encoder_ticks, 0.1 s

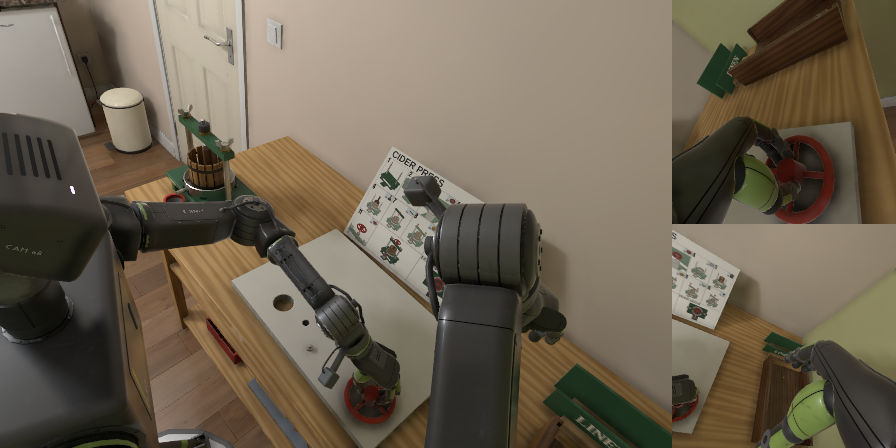R joints 126 45 -81 91 -91 98 -134, 487 -221 463, 0 0 -100, 100 0 0, 96, tips 15 -12 123, 21 106 124, 4 106 125, -13 107 122, -28 104 102. L joints 72 12 -88 91 48 -60 43, 487 -97 52, 1 1 -100, -74 68 0, 24, tips 15 -27 124, 23 -65 125, 5 -66 125, -10 -41 58, -21 -40 53. Torso joints 398. Base. Camera 172 -366 856, 39 63 -67, 90 -42 12
3478,2561,1124,3086,1015,3162,524,96,15,-12,123,21,106,124,4,106,125,-13,107,122,-28,104,102,2872,2186,1049,3081,2595,1364,2535,24,15,-27,124,23,-65,125,5,-66,125,-10,-41,58,-21,-40,53,398,0,0,2048

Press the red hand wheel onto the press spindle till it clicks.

3478,2561,1125,3087,1015,3162,524,96,15,-12,123,21,106,124,4,106,125,-13,107,122,-28,104,102,2872,2190,1049,3085,2596,1363,2534,9,17,-50,117,22,-53,122,5,-54,121,-10,-41,57,-21,-41,52,398,0,0,2048
